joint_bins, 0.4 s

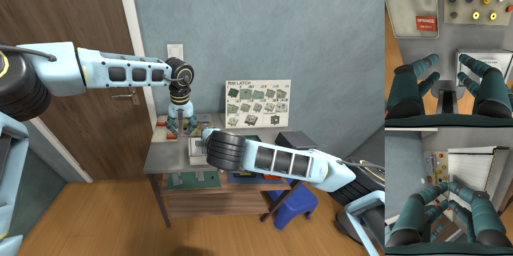R joints 80 25 -74 123 -145 97 76, 496 -2 107, 78 13 -61, -60 -10 -79, 0, tips 19 -7 130, 19 5 130, -19 5 131, -19 -6 131. L joints 133 19 -127 83 -54 75 -32, 533 102 117, 14 2 -99, 18 -98 0, 32, tips 19 24 131, 19 -24 131, -19 -24 131, -19 24 131. Torso joints 451. Base. Camera 140 12 429, 79 10 -61, 13 -99 0

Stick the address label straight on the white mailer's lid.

123 130 123 132 121 127 132 1 128 128 128 128 128 128 128 128 128 128 128 128 110 83 136 81 137 135 132 73 128 128 128 128 128 128 128 128 128 128 128 128 128 128 128 128
